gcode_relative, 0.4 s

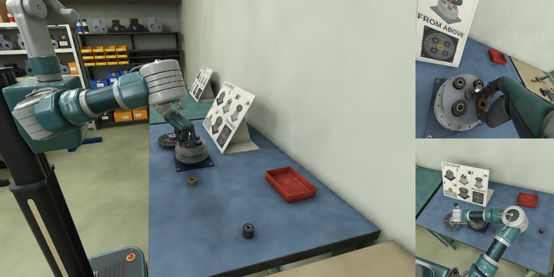R 464 -28 102, 0 0 -100, 78 -63 0, 23, tips 15 28 124, 24 66 125, 6 66 125, -10 40 60, -21 40 55. Base. Camera 309 -816 480, 28 87 -41, 95 -32 -3

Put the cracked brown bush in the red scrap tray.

G91 G1 X-1.3 Y-0.5 Z27.9 A0.0 B0.0 C0.0 S7.7
M100 (thumb) 0.1 0.4 -1.1
M100 (middle) 0.1 -1.7 0.1
M100 (ring) 0.1 0.9 -1.4
M100 (little) -0.4 1.3 -2.5
